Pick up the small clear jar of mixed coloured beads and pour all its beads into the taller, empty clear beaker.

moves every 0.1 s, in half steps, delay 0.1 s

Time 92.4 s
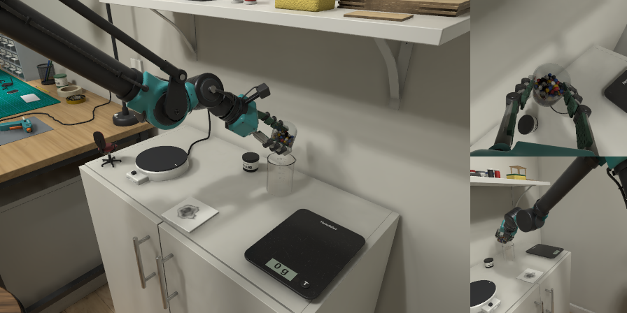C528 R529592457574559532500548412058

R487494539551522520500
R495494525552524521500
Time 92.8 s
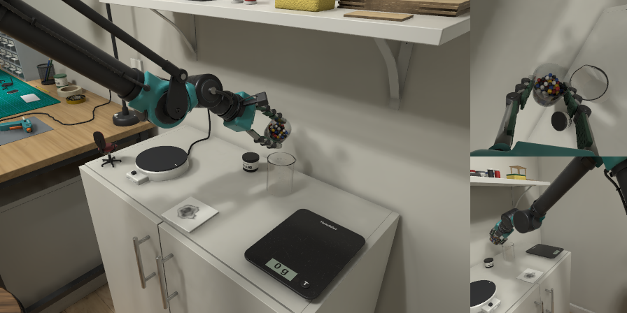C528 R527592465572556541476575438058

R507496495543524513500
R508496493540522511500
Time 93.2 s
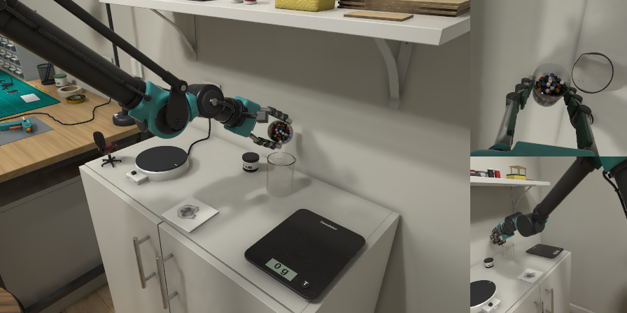C528 R529592464574550545460587470058

R504498493527516509500
R504498493524514507500
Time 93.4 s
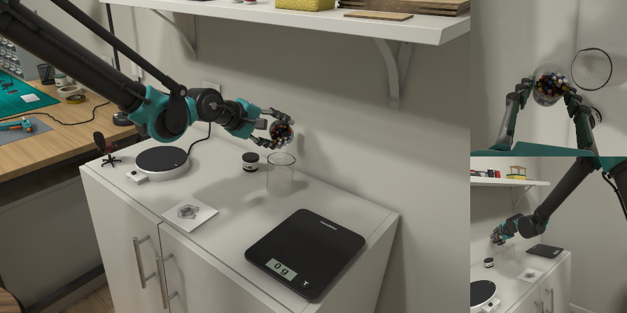C528 R530592464575547546456588482058

R501496494523512504500
R501496494521510503500
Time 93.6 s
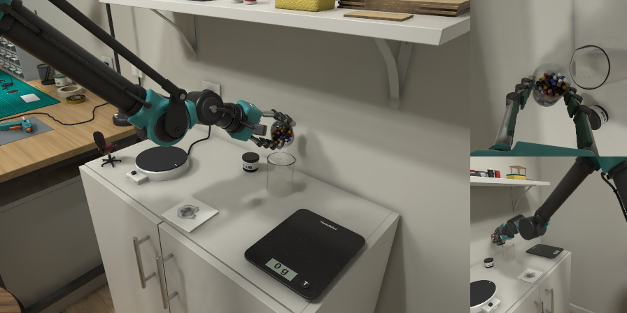C528 R530592463576545546453588492058

R501496494520510505500
R502496492520508505500
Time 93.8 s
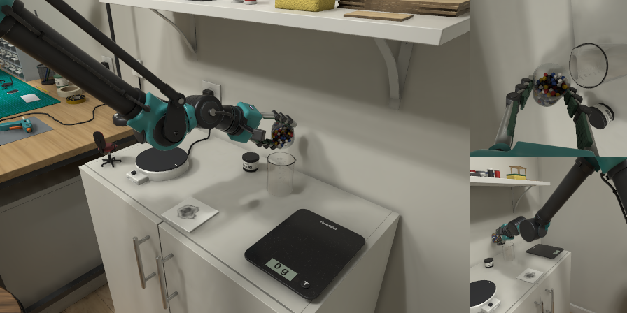C528 R531592463577542547451587501058

R501496491520508505500
R500496493520508505500
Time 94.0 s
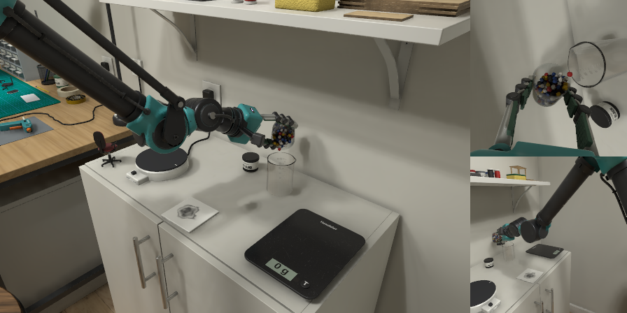C528 R531592462578540548450586509058

R500496493520508502500
R501496494520508502500
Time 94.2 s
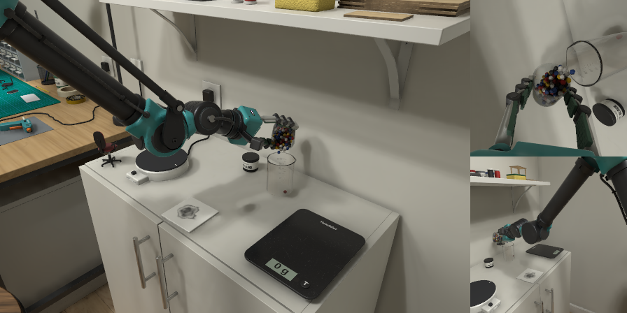C528 R531592461579538548449584518058

R502496492521508503500
R500496493521508503500
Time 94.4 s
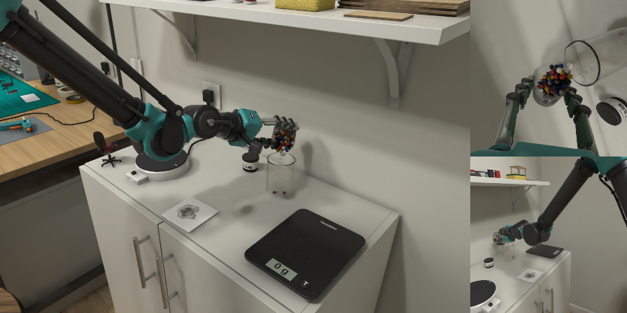C528 R532592461580535549449582525058

R498496492521508503500
R498494492520506505500
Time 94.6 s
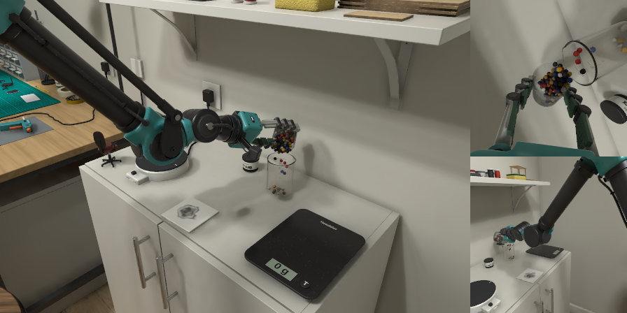C528 R532592460581532549449579533058

R499496490520506505500
R501494491521506503500
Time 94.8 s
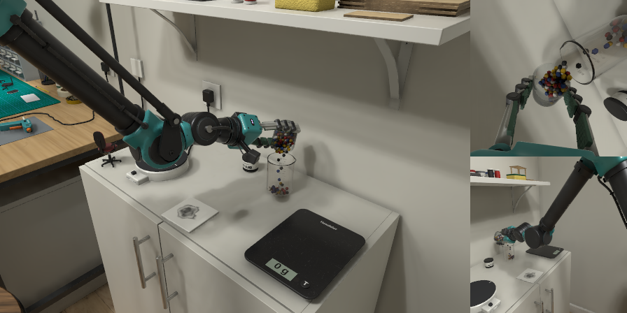C528 R532592459582530549448575540058

R500494493521506503500
R498496492521506503500
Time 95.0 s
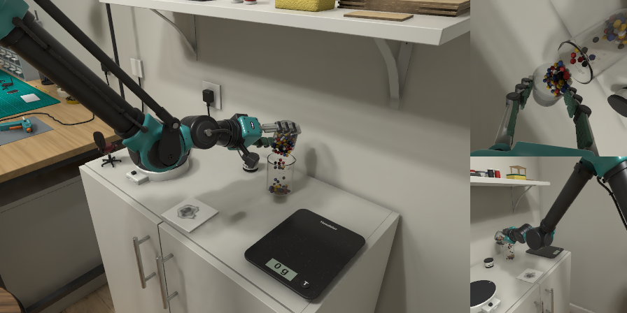C528 R532592458582527550448571548058

R498496492521506503500
R498494492521504503500
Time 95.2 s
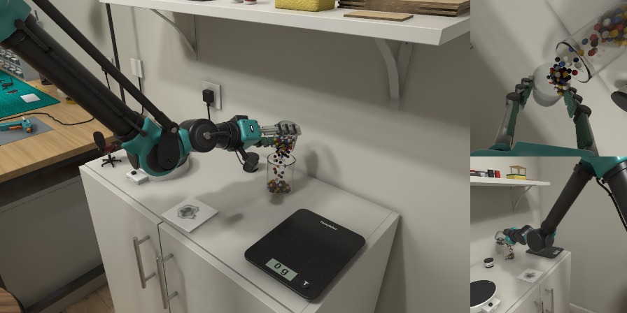C528 R532592458583524550448566554058

R498494492520504502500
R500496493513502501500
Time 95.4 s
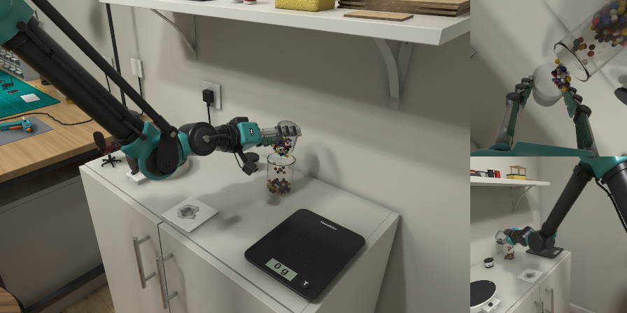C528 R532591457584521551448561560058

hold
R498496496502500501500
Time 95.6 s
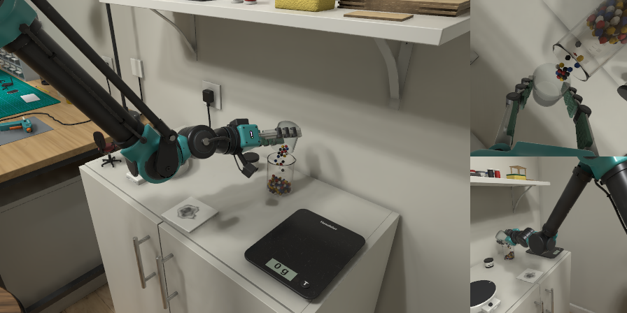C528 R532591457584519551448558563058

R497496498
hold
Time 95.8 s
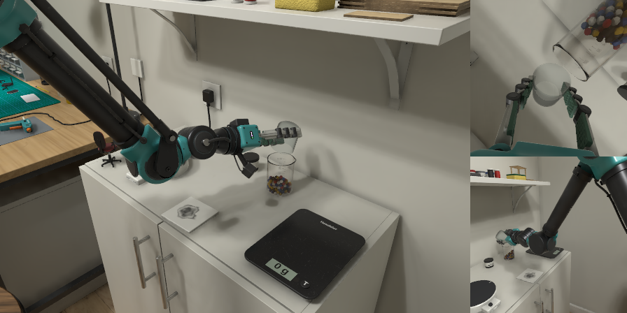C528 R532591456584520551448558563058

hold
hold
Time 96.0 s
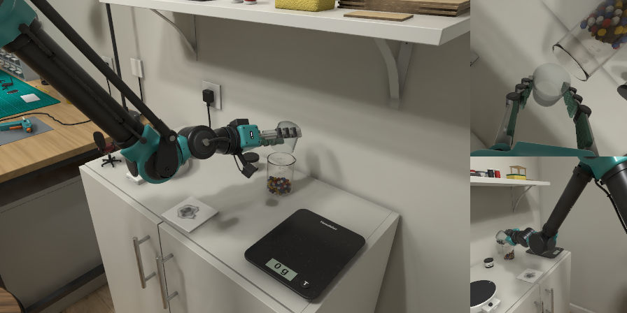C528 R532591456584520551448558563058

hold
hold
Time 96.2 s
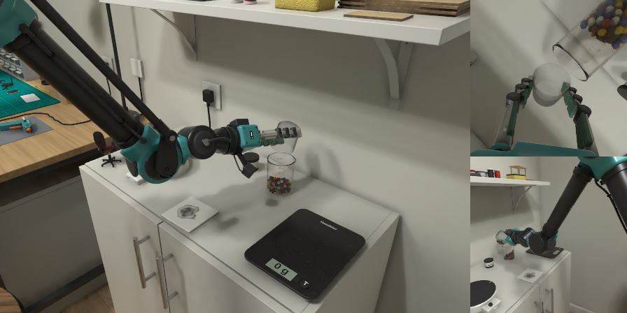C528 R532591456584520551448558563058

hold
R499494497495500497500
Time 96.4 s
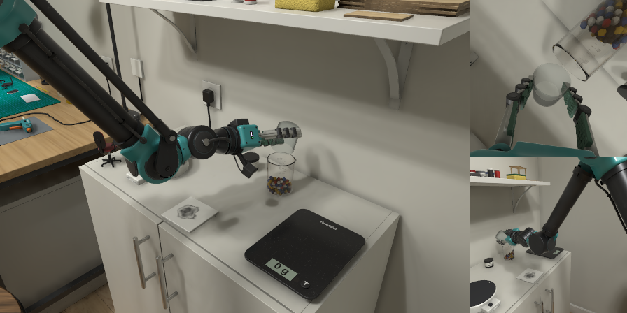C528 R532591456584520551448558563058

R504494493485500494500
R511490485466498487500
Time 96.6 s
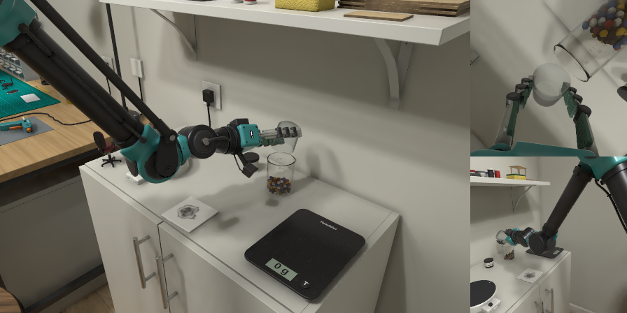C528 R532591456584520550449562560058

R520486477448496482500
R527486469434494478500
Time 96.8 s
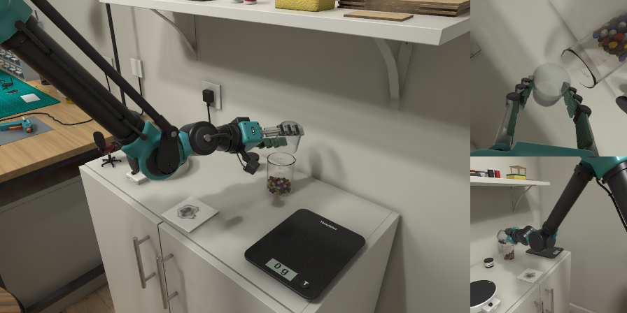C528 R534590454585523548452572550058

R533486463428492477500
R536488458427490479500
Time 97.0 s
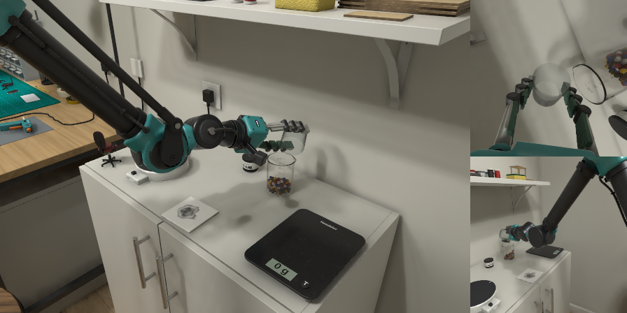C528 R537589451585528544457586529058

R539490456426488480500
R543494453426486480500
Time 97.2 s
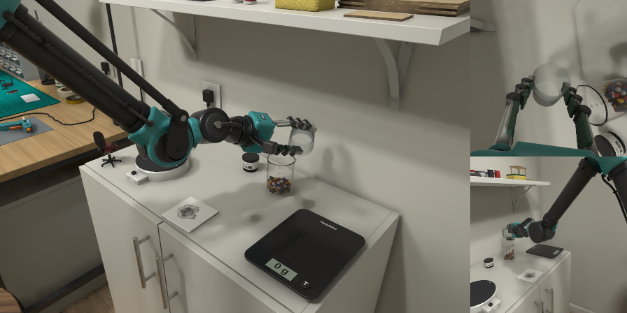C528 R542589447586533539464593502058

R544496452427484483500
R545498450427482486500
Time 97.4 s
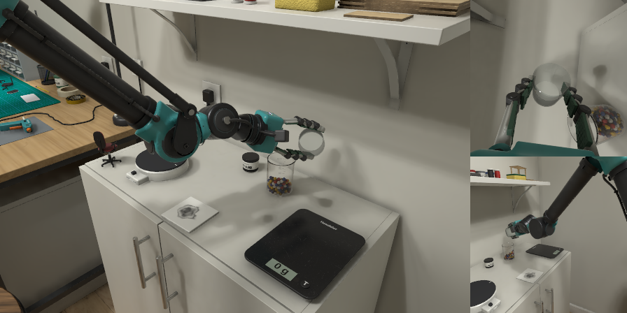C528 R548588440586538533473591468058

R545500450428480488500
R548504449430480489500
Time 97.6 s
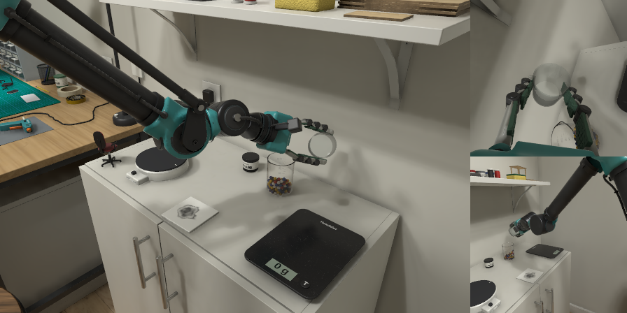C528 R552589437586542530478583448058

R548510449431478492500
R546516448431476495500
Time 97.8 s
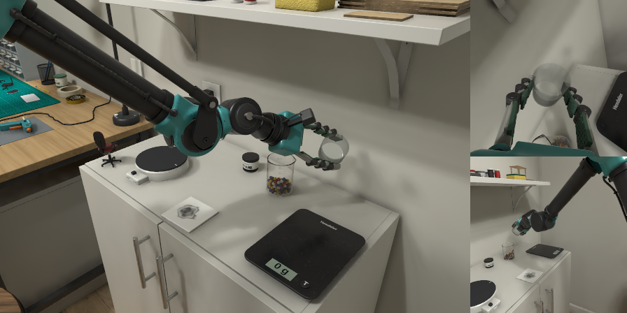C528 R557590431585546525485567427058

R546522448433474496500
R544532452435472497500
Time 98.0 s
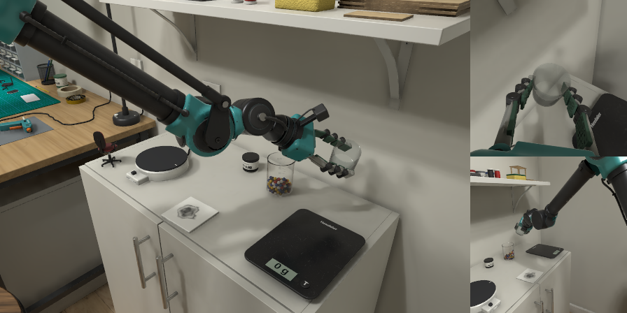C528 R562592426584551521494546412058

R542544455437472498500
R536562461447476499500
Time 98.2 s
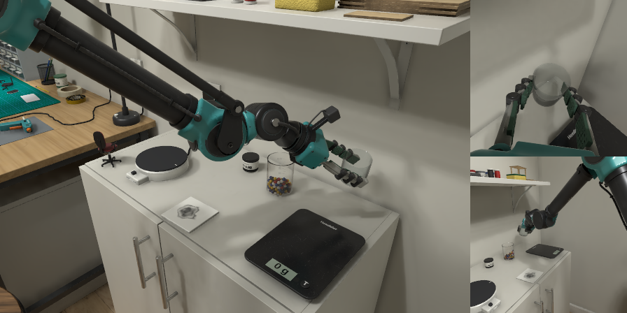C528 R567596421582554517505524403058

R528576468462482501500
R517576478480490502500
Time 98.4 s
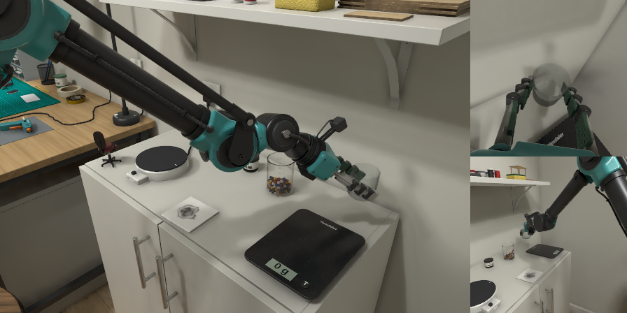C528 R571604417581557514513506401058

R506566490
R499548497
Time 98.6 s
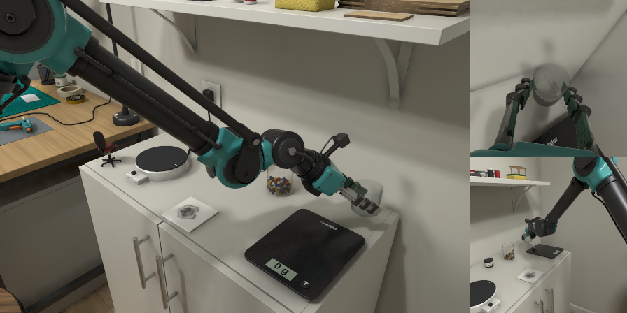C528 R573613415580558513516501401058

R498532499
R498518499
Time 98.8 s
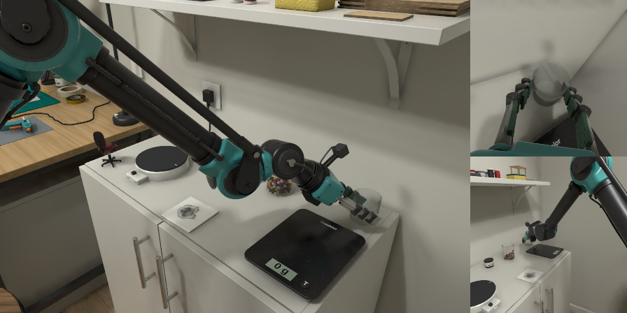C528 R573618415580558513516501401058

R498508499
hold
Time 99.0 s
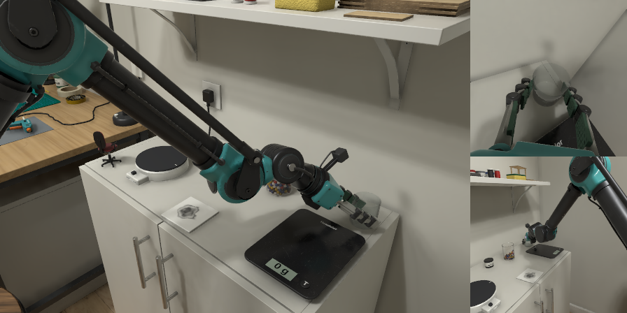C528 R573620415580559513516501401058

hold
R498498499500500500522
hold
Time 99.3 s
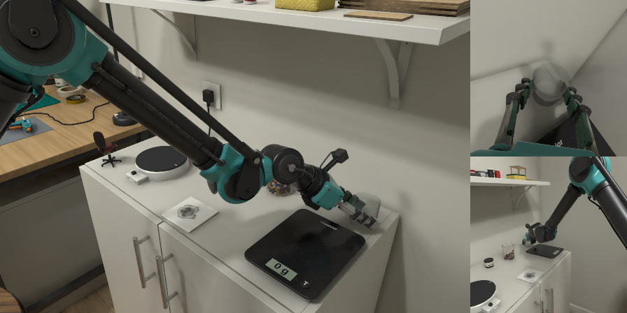C528 R573620415580559513516501401058

hold
hold
hold
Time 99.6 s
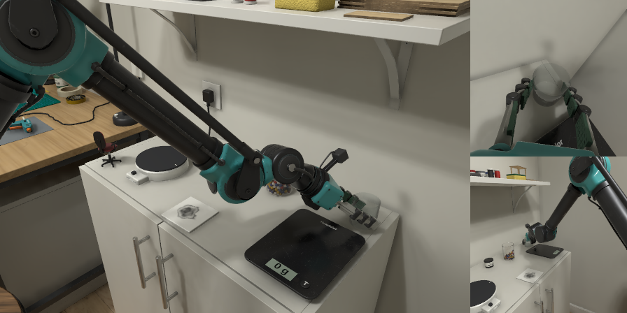C528 R573620415580559513516500401060

hold
hold
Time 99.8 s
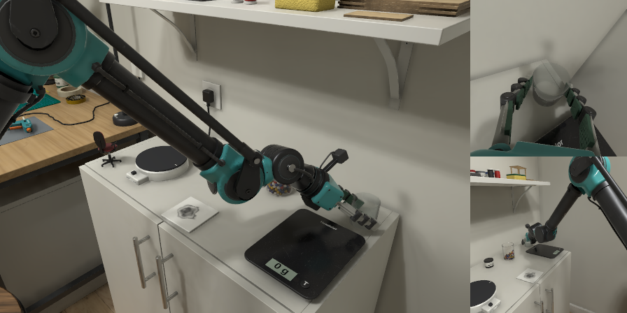C528 R573620415580559513516500401075

hold
R498494499501500498516
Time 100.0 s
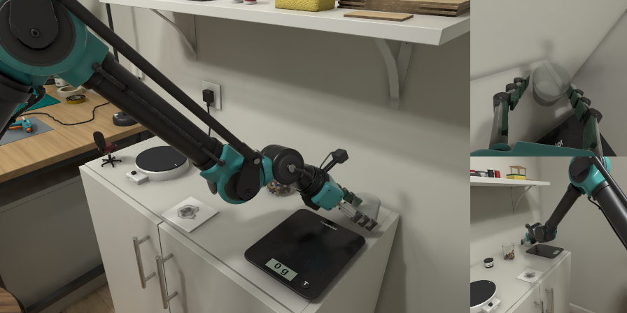C528 R573620415580559513516501401080

R494490499
R486482496
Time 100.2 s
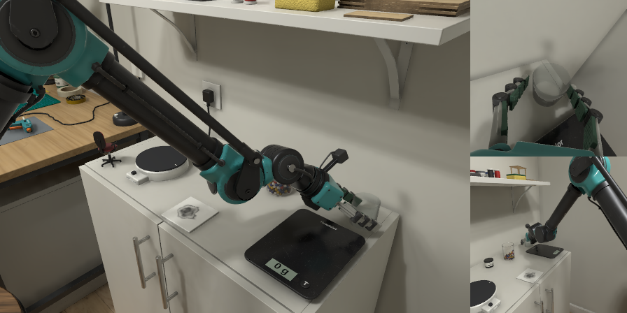C528 R573620415580558513516501401085

R466464494
R448444491
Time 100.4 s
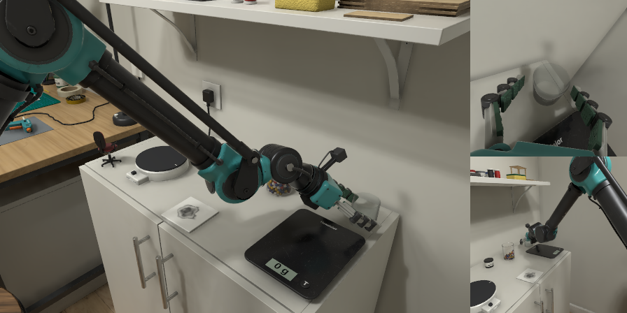C528 R572619415580558513516501401096

R435430488
R434424487500500500520
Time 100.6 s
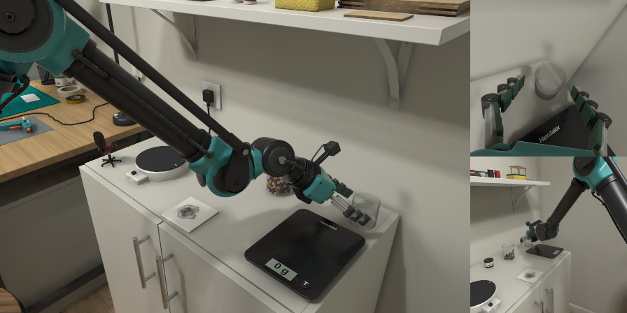C528 R567613414580558513516501401096

R435424488
R441428487
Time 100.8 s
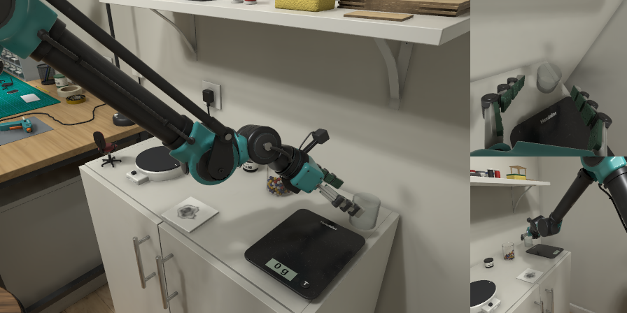C528 R560605413580558513516501401096

R451440488
R464454491
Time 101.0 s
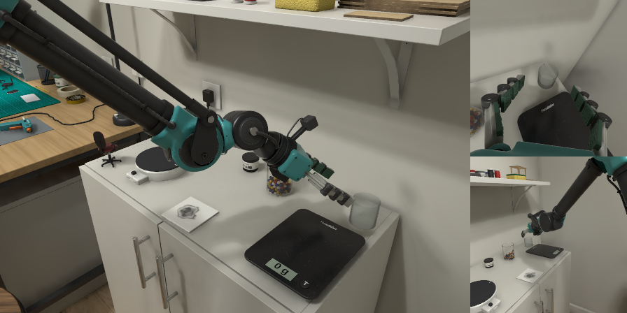C528 R553598411580558513516501401096

R480470495
R490482497
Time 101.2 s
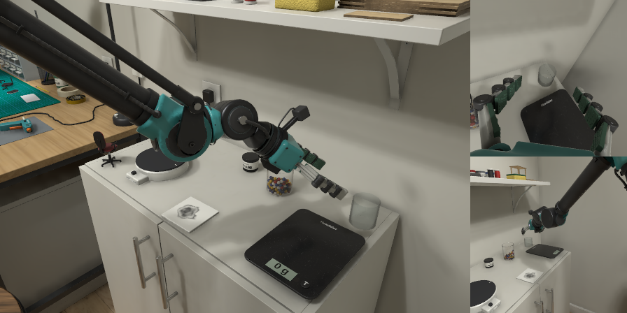C528 R549593410580558513516501401110

R496492500
hold
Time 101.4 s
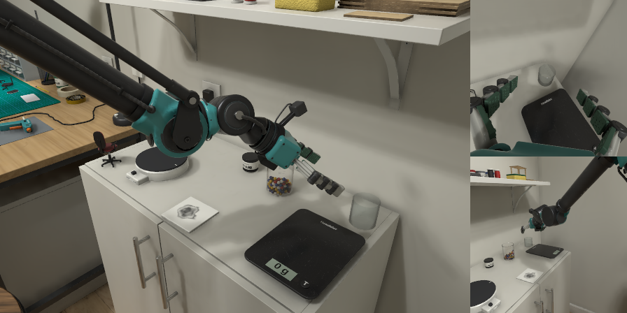C528 R548591410580558513516501401116

hold
hold
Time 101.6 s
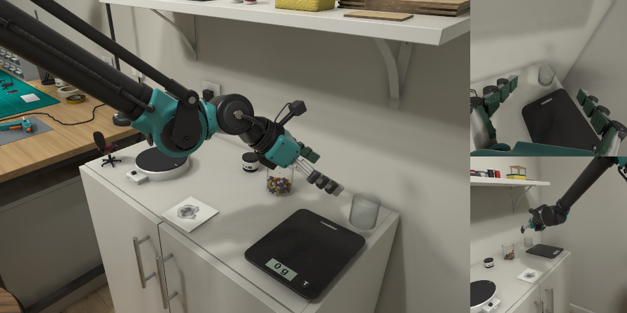C528 R548591410580558513516501401116

hold
hold
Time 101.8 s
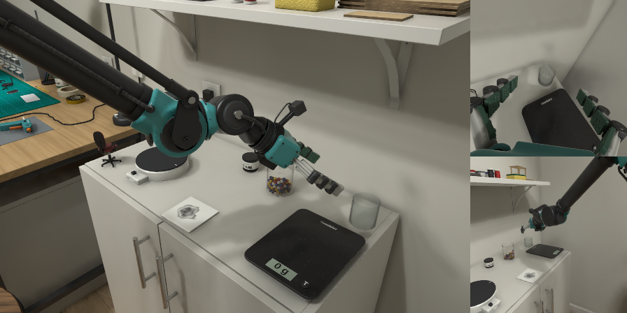C528 R548591410580558513516501401116

hold
hold
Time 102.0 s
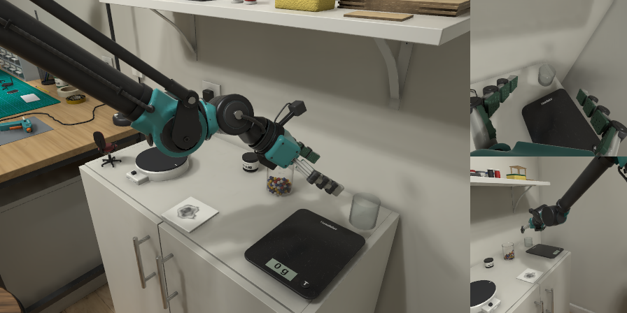C528 R548591410580558513516501401116

hold
hold
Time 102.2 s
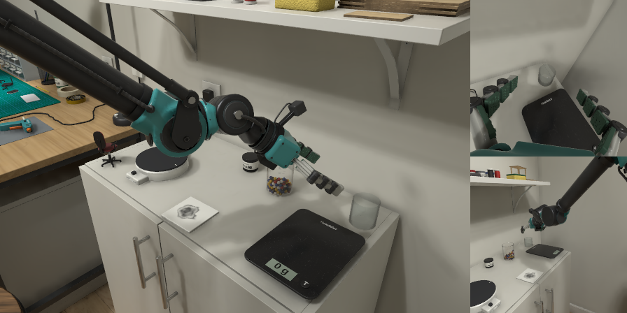C528 R548591410580558513516501401116

done
